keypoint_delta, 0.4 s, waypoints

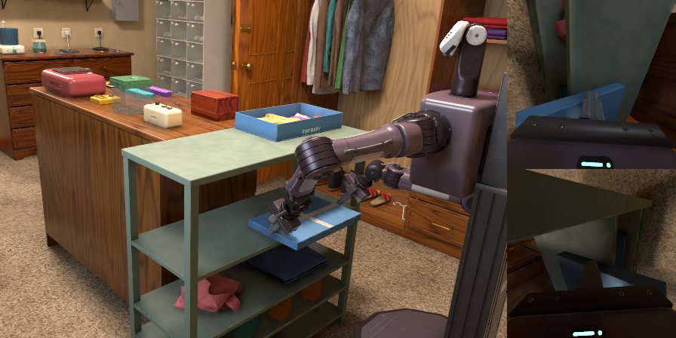R 389 743 1787, -50 80 33, 57 60 -57, 0. L 103 742 1504, -34 79 50, -57 -60 56, 0. Base. Camera 1362, 2 33 94, 100 -5 0

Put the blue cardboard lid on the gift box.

R505502505498499496498499496 L496501495504500504504500504 B500500500
